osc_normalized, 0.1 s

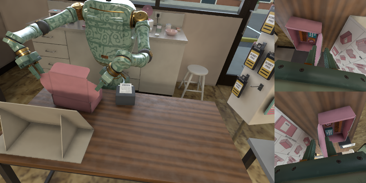R 636 -143 190, 4 57 -82, -100 -2 -6, 28. L 616 195 190, 10 -57 -81, 99 8 7, 23. Base. Camera 1264 559 686, -80 -20 -57, -29 95 8

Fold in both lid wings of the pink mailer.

[0.000, 0.000, 0.000, 0.000, 0.000, 0.000, 0.51, 0.000, 0.000, 0.000, 0.000, 0.000, 0.000, 0.64, 0.000, 0.000, 0.000]
